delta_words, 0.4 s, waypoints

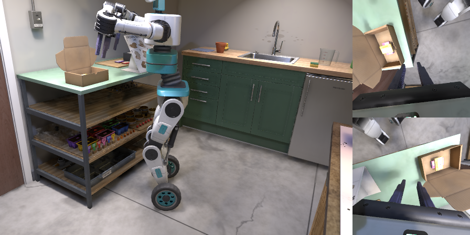R -427 254 1876, -25 97 0, -78 -20 -59, 40. L -424 255 1577, -24 97 -1, 81 20 -56, 40. Base. Camera 1307, 2 37 93, 100 -5 0

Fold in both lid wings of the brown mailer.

R near 1 tipaway 0 L right 2 near 2 tipaway 0 B502500458
